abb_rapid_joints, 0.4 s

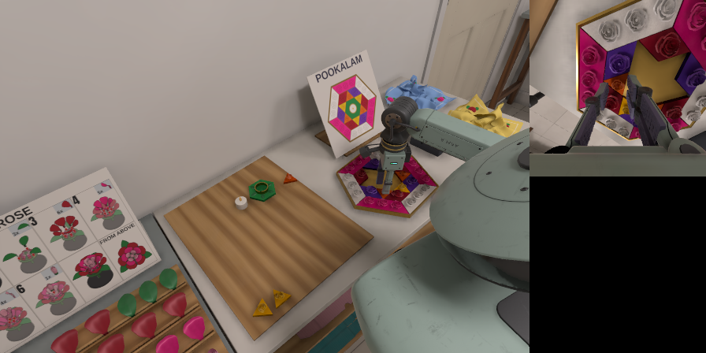R joints 96 107 -72 116 -67 98 -32, 560 -222 53, 0 0 -100, 84 -54 0, 30. Torso joints 462. Base. Camera 66 314 761, 69 -23 -68, -41 -90 -12
MoveAbsJ [95.7,106.7,-71.8,116.4,-66.7,98.0,-32.2], vmax, fine, tool0;
g_MoveTo 29.9;
Set_torso [462.1];
Set_base [0.0,0.0,0.0];

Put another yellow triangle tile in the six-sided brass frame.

MoveAbsJ [95.1,110.1,-66.0,121.8,-60.0,98.2,-23.6], vmax, fine, tool0;
g_MoveTo 35.9;
